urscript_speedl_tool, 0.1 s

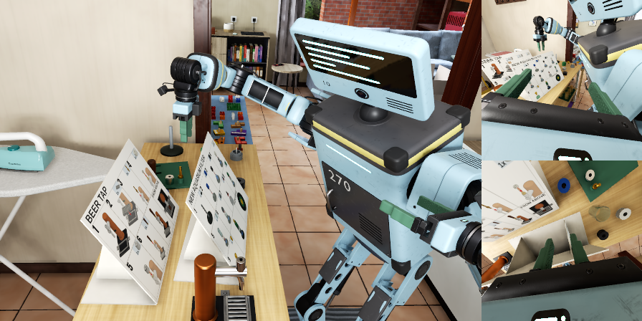R -152 499 1078, -3 100 0, 19 0 98, 32. L 342 407 598, -50 7 86, 85 21 48, 110. Base. Camera 783, 2 48 88, 100 -4 0

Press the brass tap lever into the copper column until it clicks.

speedl(in_tool([0.113, 0.178, 0.126, 0.07, -0.11, 0.07]), a=5) # right
rq_move(181) # right
speedl(in_tool([0.000, 0.000, 0.000, 0.00, 0.00, 0.00]), a=5) # left
rq_move(0) # left
set_base([0.000, 0.000, 0.00])
